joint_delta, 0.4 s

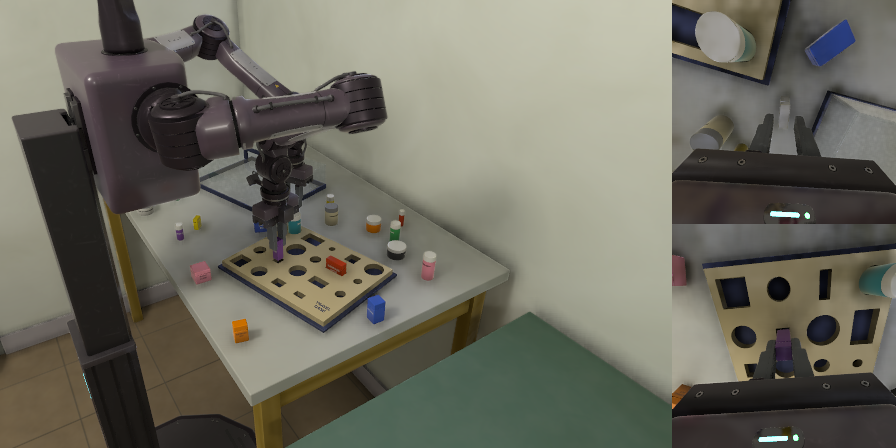R joints 97 19 -119 121 -63 -8 83, 320 -57 76, 0 0 -100, 97 26 0, 19. L joints 99 26 -126 95 -57 5 5, 476 135 58, 0 0 -100, -45 89 0, 27. Torso joints 933. Base. Camera -174 -1019 771, 49 71 -51, 83 -56 2

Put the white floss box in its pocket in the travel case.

R497491483493517493494495 L464487490470523485489482 T501 B500500500
